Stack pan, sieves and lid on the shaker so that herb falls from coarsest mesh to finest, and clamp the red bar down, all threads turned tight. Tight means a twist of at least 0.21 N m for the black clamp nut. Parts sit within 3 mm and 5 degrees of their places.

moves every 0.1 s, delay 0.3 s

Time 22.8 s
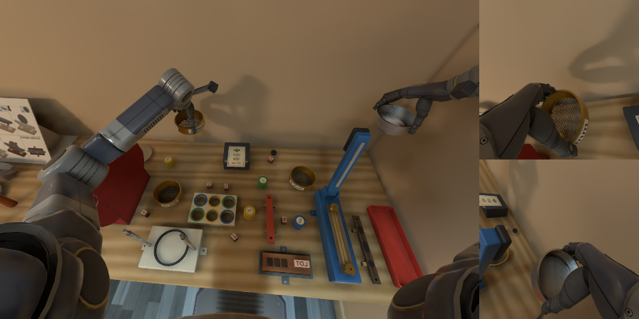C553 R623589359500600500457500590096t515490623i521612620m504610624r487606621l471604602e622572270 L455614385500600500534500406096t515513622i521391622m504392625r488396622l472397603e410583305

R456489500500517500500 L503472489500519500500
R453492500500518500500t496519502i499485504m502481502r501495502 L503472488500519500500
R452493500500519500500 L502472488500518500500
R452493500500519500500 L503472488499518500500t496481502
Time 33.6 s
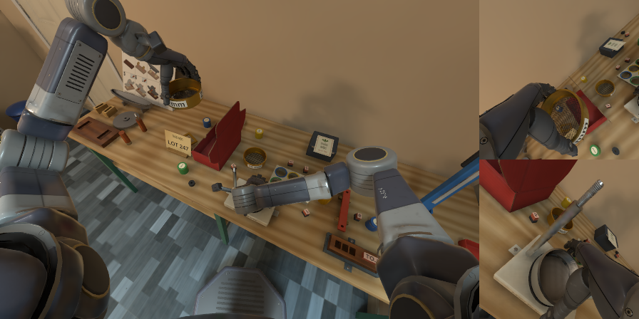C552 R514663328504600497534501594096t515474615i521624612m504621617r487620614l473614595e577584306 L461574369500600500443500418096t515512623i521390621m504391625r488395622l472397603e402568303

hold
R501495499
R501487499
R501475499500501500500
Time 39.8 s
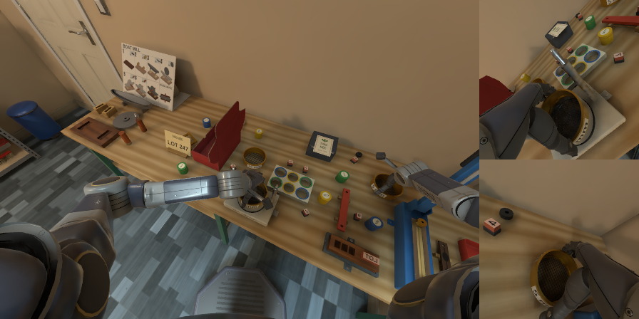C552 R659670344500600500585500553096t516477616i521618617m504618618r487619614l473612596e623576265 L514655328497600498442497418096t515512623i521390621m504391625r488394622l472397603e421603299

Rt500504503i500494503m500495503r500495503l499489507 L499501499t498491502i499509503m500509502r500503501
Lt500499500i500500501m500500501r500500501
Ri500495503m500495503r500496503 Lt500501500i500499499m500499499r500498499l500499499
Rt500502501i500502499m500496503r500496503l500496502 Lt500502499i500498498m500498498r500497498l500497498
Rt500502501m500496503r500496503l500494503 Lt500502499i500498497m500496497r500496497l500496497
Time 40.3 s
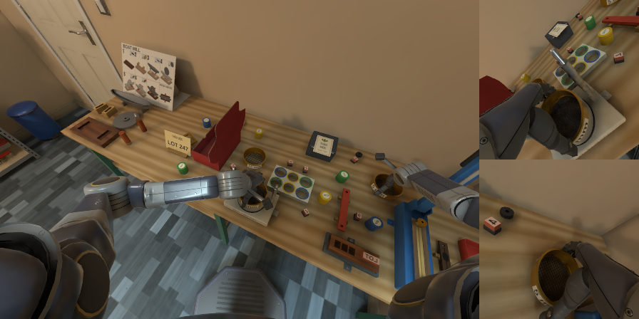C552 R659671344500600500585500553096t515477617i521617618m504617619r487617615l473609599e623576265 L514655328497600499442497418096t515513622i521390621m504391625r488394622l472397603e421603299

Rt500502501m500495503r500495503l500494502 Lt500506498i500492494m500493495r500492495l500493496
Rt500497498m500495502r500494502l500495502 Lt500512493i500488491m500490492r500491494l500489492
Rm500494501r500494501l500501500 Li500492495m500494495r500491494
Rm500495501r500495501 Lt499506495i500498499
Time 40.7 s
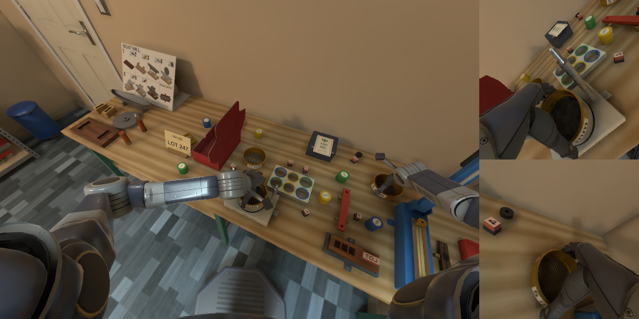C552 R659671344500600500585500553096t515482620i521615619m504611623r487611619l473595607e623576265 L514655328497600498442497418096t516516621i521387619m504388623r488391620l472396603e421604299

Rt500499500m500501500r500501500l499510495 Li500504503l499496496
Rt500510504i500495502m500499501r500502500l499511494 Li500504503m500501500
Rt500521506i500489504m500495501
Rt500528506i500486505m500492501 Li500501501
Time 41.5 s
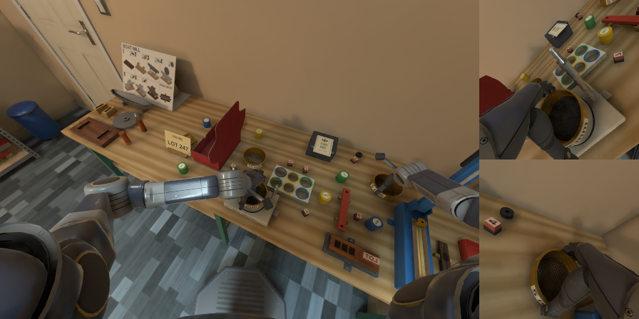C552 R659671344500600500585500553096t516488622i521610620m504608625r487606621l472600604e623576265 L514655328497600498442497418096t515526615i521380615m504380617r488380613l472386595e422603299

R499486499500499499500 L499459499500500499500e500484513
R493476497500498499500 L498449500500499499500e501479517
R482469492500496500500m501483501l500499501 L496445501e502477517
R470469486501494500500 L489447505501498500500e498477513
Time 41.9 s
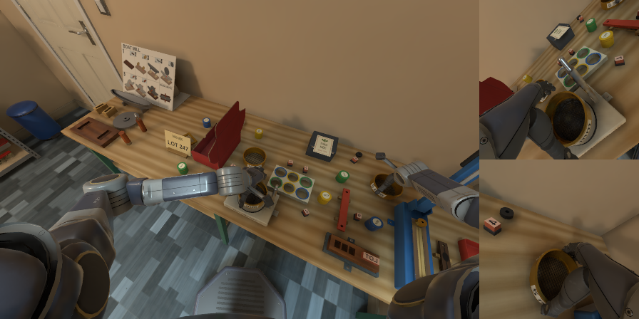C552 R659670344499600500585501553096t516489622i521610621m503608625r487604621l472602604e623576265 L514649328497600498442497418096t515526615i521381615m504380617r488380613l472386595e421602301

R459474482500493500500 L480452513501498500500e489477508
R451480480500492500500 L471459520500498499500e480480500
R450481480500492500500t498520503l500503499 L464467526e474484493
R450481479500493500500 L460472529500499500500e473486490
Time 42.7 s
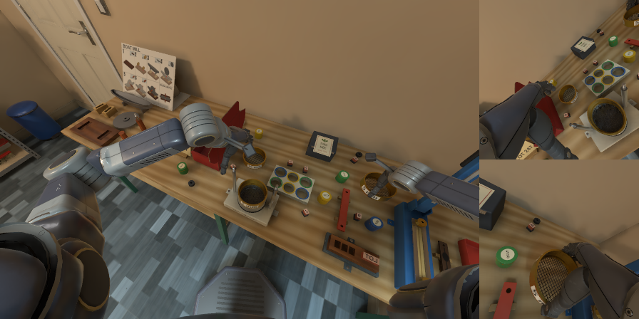C552 R632651333501600501575499567096t515488622i521609621m504607625r487604621l472602603e629560249 L498611341499600499446498416096t515526615i521381615m504380617r488380613l472386595e411585305

R451481480500493501500 L459474529
R451482480499492501500e500494502 L459480530501498500500
R451482480499492500500e499495509 L458490530501497500500
R450480482500493500500e498497516 L464509526
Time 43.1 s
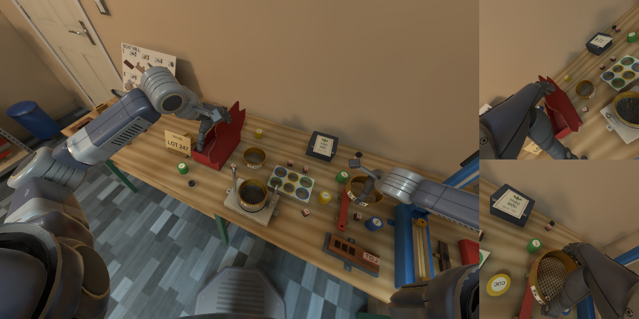C552 R611643324501600501567499574096t515488622i521609621m504607625r487604621l473599605e630555245 L481600354499600499448499415096t515526615i521381615m504380617r488380613l472386595e402579301

R450479485500493501500e497497522 L475533517
R450479489499492501500e494499531 L487549509
R450478493499492500500e491500541 L495555502
R450477496500492500500e485501548 L500554499
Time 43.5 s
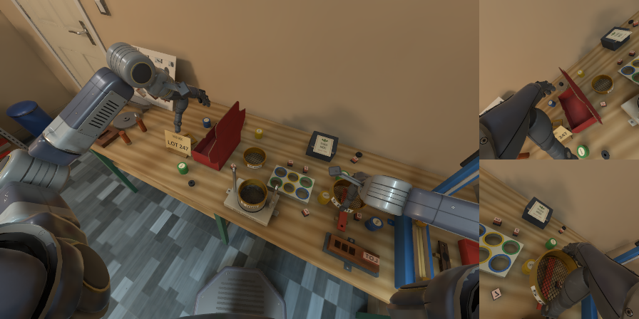C552 R589634316501600501559499581096t515488622i521609621m504607625r487604621l473599605e630553247 L464596367500600500450500413096t515526615i521381615m504380617r488380613l472386595e398577297

R451475500500493500500e480500552 L501552499
R451475504500493500500e474499554 L500544498
R452474508500492500500e469496551 L499532498
R453473511499492500500e467494546 L500518499
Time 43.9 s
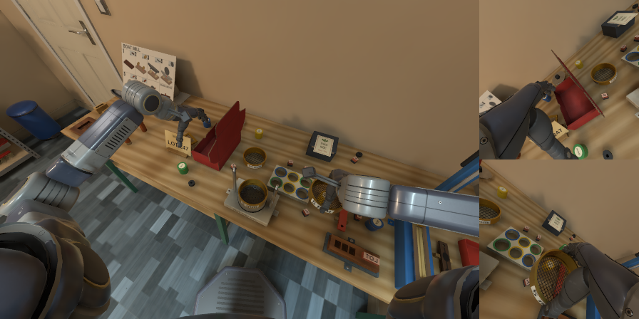C552 R568625313500600500549499587096t515488622i521609621m504607625r487604621l473599605e626553264 L461619369500600500450500413096t515526615i521381615m504380617r488380613l472386595e398590291

R454473513499493501500e466492540 L500507499
R454473515500493501500t498519503m502483501e463491536
R454473515501492500500e462490532
R454480515500492500500e462492528
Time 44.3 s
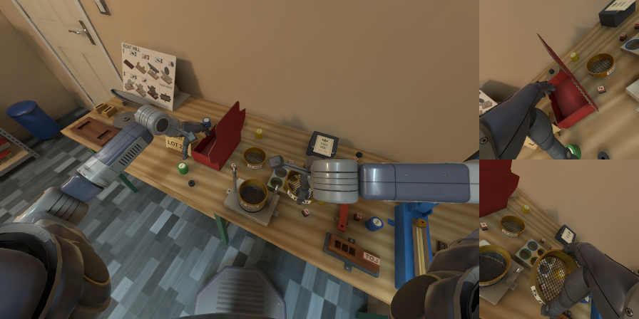C552 R547614317501600500539500592096t515488622i521609621m504607625r487604621l473599605e614552286 L461634369500600500450500413096t515526615i521381615m504380617r488380613l472386595e400597286

R453491516500491500500e463495524
R460511513500493501500e467505519
R474533508e478518514
R489548504e486526509
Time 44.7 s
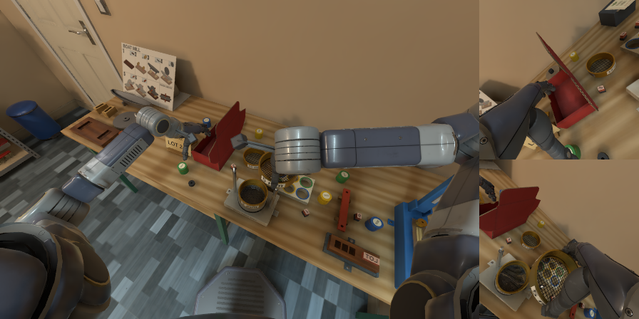C552 R527604324501600500528500596096t515488622i521609621m504607625r487604621l472599605e597548301 L461634369500600500450500413096t515526615i521381615m504380617r488380613l472386595e400597286

R498554500501500500500e493529505
R502555498e496530502 Le501504503
R502552498t500519503i498490503m501482502e498530500
R501542499e497521500
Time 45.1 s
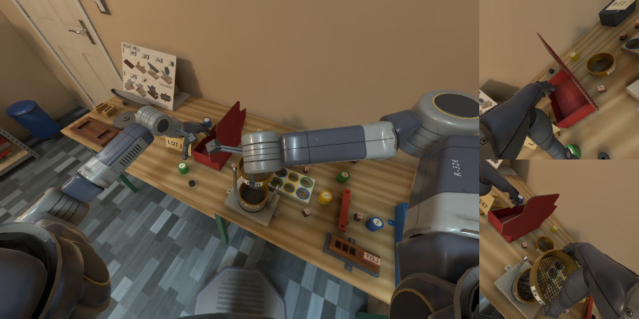C553 R514616328500600499522501598096t515488622i521609621m504607625r487604621l472599605e586554307 L461635369500600500450500413096t515526615i521381615m504380617r488380613l472386595e401597286

R501532498
R501518498
R501506499
hold
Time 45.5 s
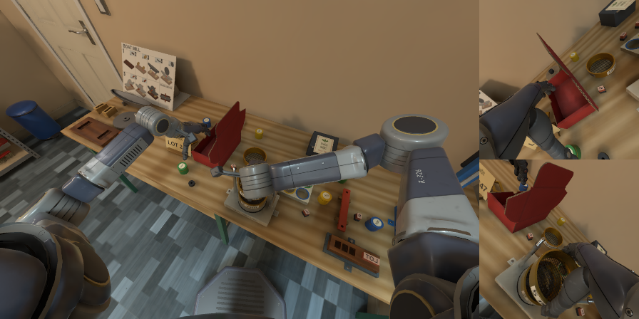C552 R514637328500600500522500598096t515488622i521609621m504607626r487604621l472600605e583565308 L461634369500600500450500413096t515526615i521381615m504380617r488380613l472386595e400597286

hold
hold
hold
hold
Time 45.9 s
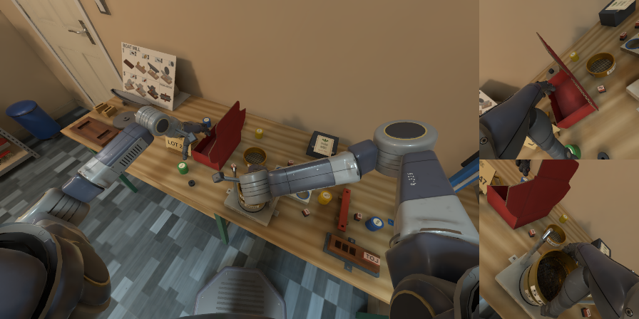C552 R514642328500600500522500598096t516487622i521609621m504607626r487604621l472600605e583568308 L461634369500600500450500413096t515526615i521381615m504380617r488380613l472386595e400597286

R502499499 L502499498
hold
hold
Rt498518503
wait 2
R501501499
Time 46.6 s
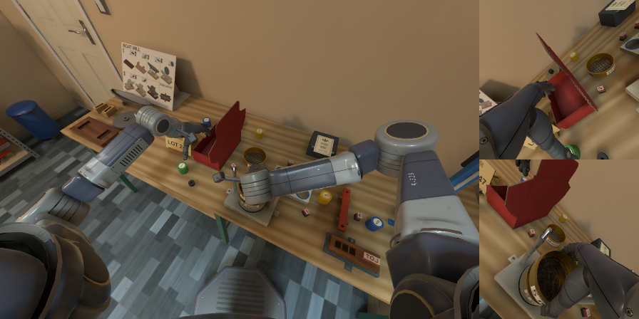C552 R515642328500600500522500598096t515487621i521609621m504606626r487604621l472600605e583568308 L461634369500600500450500413096t515526615i521381615m504380617r488380613l472386595e401597286

R501503500499500500500
R501505500
R501506499
R501507499
R501506499
R500505499
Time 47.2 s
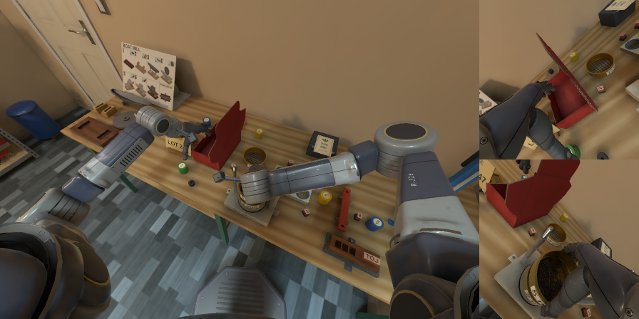C552 R515644329500600499522501598096t515487621i521609621m504606626r487604621l472600604e583568308 L461634369500600500450500413096t515526615i521381615m504380617r488380613l472386595e401597286

R500504499
R500503499
hold
hold
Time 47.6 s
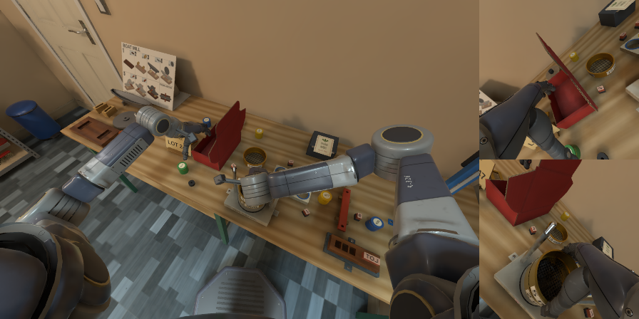C552 R515647329500600499522501598096t515487621i521609621m504606626r487604621l472601604e583570307 L461634369500600500450500413096t515526615i521381615m504380617r488380613l472386595e401597286

hold
Lt500498501i500502502m500501501r500501501
Lt502495504i501506505m501504503r499523506l500505504
Lt502491506i502513508m502509506r500562494l502535511
Lt501489507i502514508m502511507r502573466l506567494
Lt499491505i501508504m501509506r503551450l507565462
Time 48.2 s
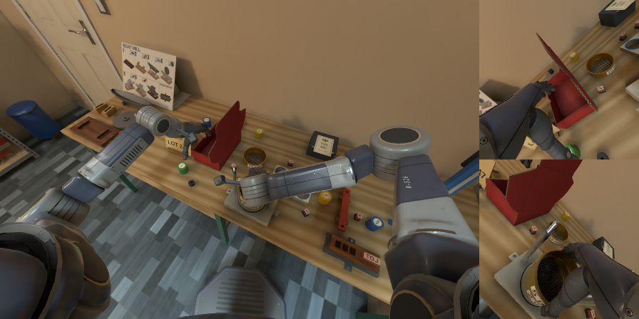C552 R515647329500600499522501598096t515487621i521609621m504606626r487604621l472601604e583571307 L461634369500600500450500413096t515526615i521381616m504380617r488380613l472386595e401597286

R501500499500500500500 Lm500505503r502519465l503535456
Lr501503486
Rt497517503m501482501 Lm500501500l500500491
Rt498513502i499493502m501486501 Lr500499495l501500496
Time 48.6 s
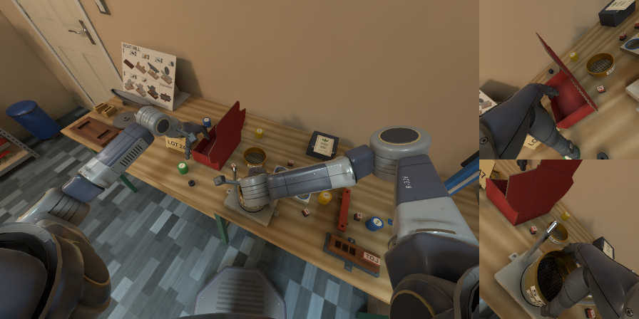C552 R515647329500600499522501598096t515487621i521609621m504606626r487604621l472601604e583571307 L461634369500600500450500413096t516515622i523395624m506391625r489457584l477454590e401597286

Rt499504501i500498501m500495501l500501500
Rt500499500i500501500m500501500r500501500 Lr500500498
Rt500498499i500502499m500502499r500503500l500502499 Lr500500499
Rt500497498i500503498m500503498r500504500l500503499
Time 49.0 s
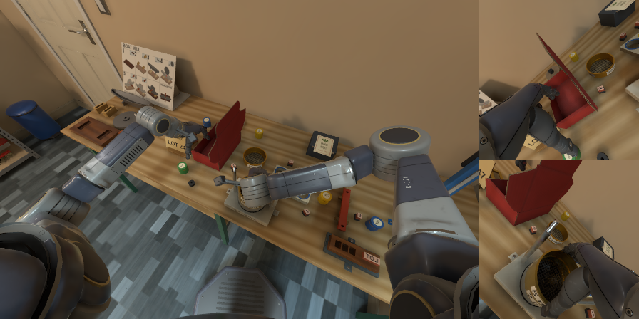C552 R515647329501600500522500598096t515487621i521609621m504606626r487604621l472601604e583571307 L461634369500600500450500413096t515512623i523394624m506393625r490460569l478461561e401597286

Rt499496498i500504497m500504497r500505499l500503498
Rt500491496i500509494m500511492r500510494l500511492
Ri500506496l500511492
Rt499494497i500503499r500507495
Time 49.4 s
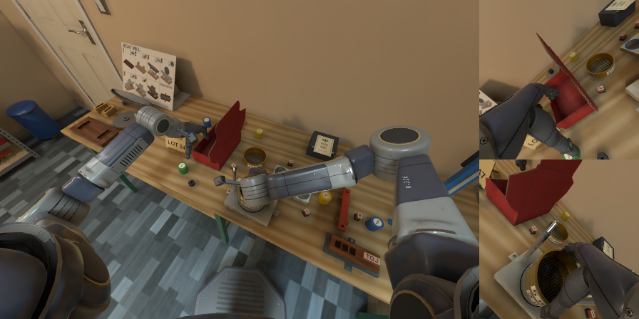C552 R515648329501600499522500598096t515484620i521612620m504609625r487607621l472603603e583571307 L461634369500600500450500413096t515512623i523394624m506394625r490460566l479461560e401597286

Rt498497498r500505496l500504496
Rt500498499l500504497
Rt501499499
Rr500501500l499504497
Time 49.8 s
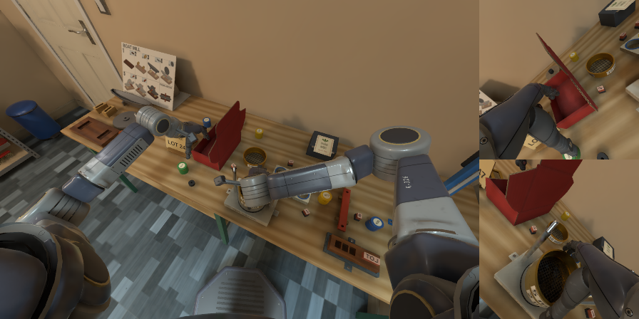C552 R515648329500600499522501598096t515476617i521619615m504620617r487617616l473612597e583571307 L461634369500600500450500413096t515512623i523394624m506394625r490460566l479461560e401597286

R501499499i500501499l499503497
R501497499
R500490499e500493501
R500482500500499500500e502488501
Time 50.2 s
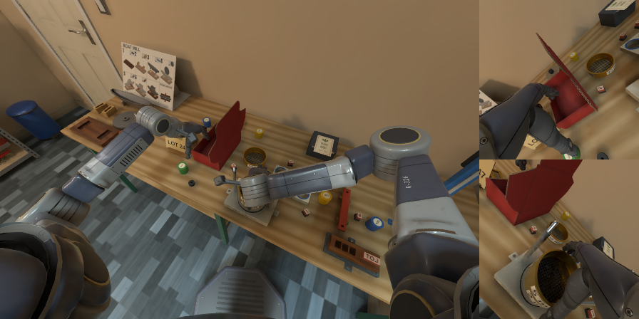C552 R515648329500600499522501598096t515474615i521619616m504620617r487620613l472615594e583571307 L461634369500600500450500413096t515512623i523394624m506394625r490460566l479461560e401597286

R501474507500495500500e508479500
R503472518500491500500
R504481534500488500500
R505493548500486500500e515487494
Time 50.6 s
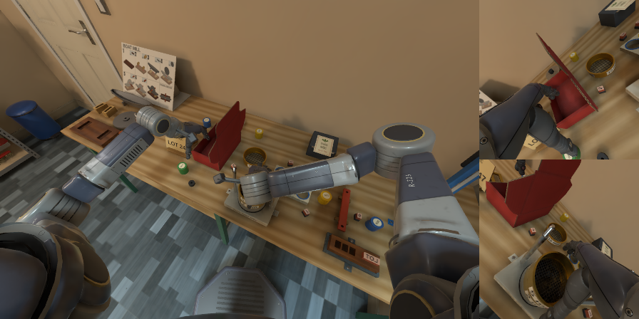C552 R515644329501600499521501598096t515474615i521620615m504620617r487620613l472617592e583568308 L461634369500600500450500413096t515512623i523394624m506394625r490460566l479461560e401598286

R506500554501486501500e508493496
R505501555501486501500e504497498
R505502554501486501500e498500501
R505504554501486501500e494501503
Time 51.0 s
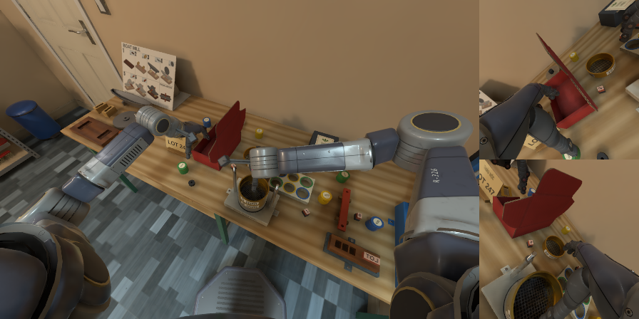C552 R516636343501600499504501600096t515474615i521620615m504620617r487620613l472617592e589560306 L461634369500600500450500413096t515512623i523394624m506394625r490460566l479461560e401597286

R505514550501485500500
R505524545501486500500
R504536532501491501500
R502542519e482529503
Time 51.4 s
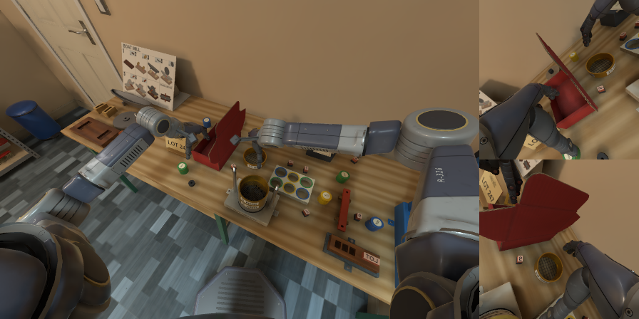C552 R518637367500600499483501599096t515474615i521620615m504620617r487620613l472617592e589559306 L461634369500600500450500413096t515512623i523394624m506394625r490460566l479461560e401598286

R501537507501500500500e484522502
R501526501e489516501
R500514498
R500505498
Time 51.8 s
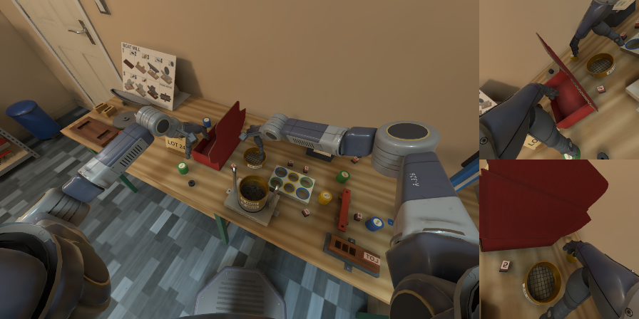C553 R519651382500600499470500595096t515474615i521620615m504620617r487620613l472617592e582569307 L461634369500600500450500413096t515512623i523394624m506394625r490460566l479461560e400597286

hold
hold
hold
hold
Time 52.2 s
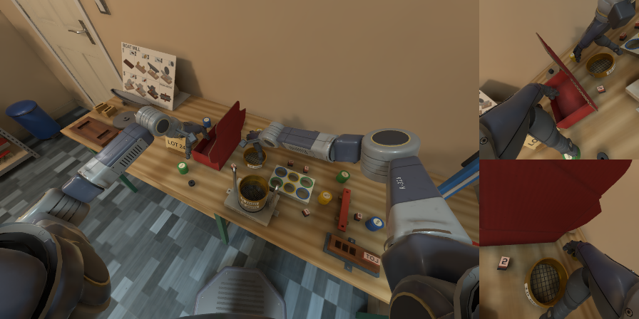C552 R520658383500600500470500595096t515474615i521620615m504620617r487620613l472617592e580573308 L461634369500600500450500413096t515512623i523394624m506394625r490460566l479461560e400597286

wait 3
R502505499t500502501r500498501l500498502
R504512499t500505502i500498501m500498500
R503516498t500502501i500498502m500498502l500499501
R502516498t500505502i500497501m500498500
R501514499t500512505i500494503m500496501
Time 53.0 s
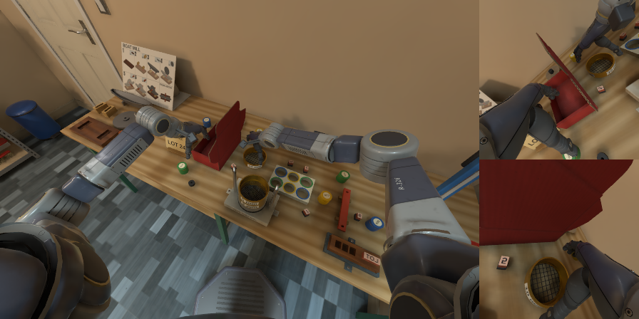C552 R520659383500600500470500595096t515475616i521620615m504620617r487619614l472616593e580574308 L461634369500600500450500413096t515512623i523394624m506394625r490460566l479461560e401597286

R501512499t500500501i500498501m500499500
R500510498t500503501i500497502m500499501
R500508498t500492497i500503499m500502501
R500505499e494502501
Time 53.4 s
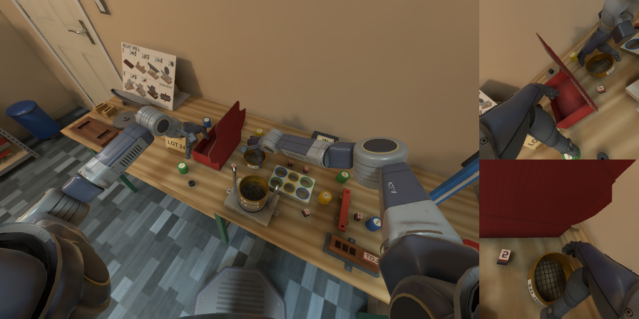C552 R521666383500600500470500595096t515484619i521615618m504616618r487618614l472615594e578579307 L461634369500600500450500413096t515512623i523394624m506394625r490460566l479461560e400597286

R500504499m500501500
hold
R501500498
hold
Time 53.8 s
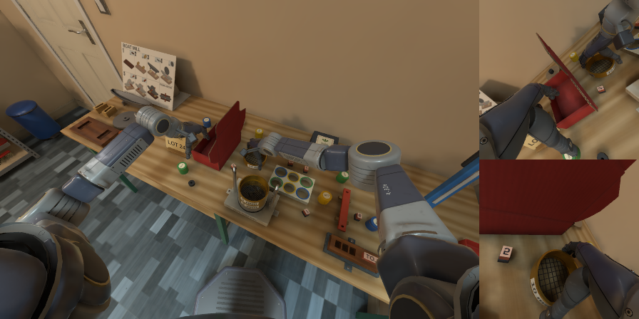C552 R520670383500600500470500595096t515477617i521617618m504618619r487618614l472615594e576581307 L461634369500600500450500413096t515512623i523394624m506394625r490460566l479461560e400597286

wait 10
Rt500501500i500497502m500497502r500498502l500499501 Lt500493502i500504501m500503500
Rt500506503i500495503m500495503r500496503l500496503 Lt500484502i500514501m500511500
Rt500505503i500495503m500495503r500495503 Lt500484501i500514501m500512500
Ri500495503m500495503r500494503l500496504 Lt500489500i500511500m500512500
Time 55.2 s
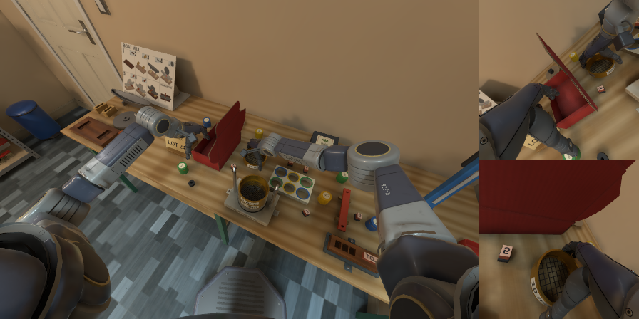C552 R521670383500600500470500595096t515476617i521617617m504618618r487618614l472615594e576581307 L461634369500600500450500413096t515512623i523394624m506394625r490460566l479461560e401597286

Ri500495503m500495503r500495503l500494505 Lt500491500i500510500m500512500
Ri500501500m500495503r500496503 Lt500489500i500511500m500512500
Rt500505503m500495502r500496502 Lt500494500i500509500m500512500
Rt500501500m500495501r500495502l500494503 Lt500497500i500504500m500505500
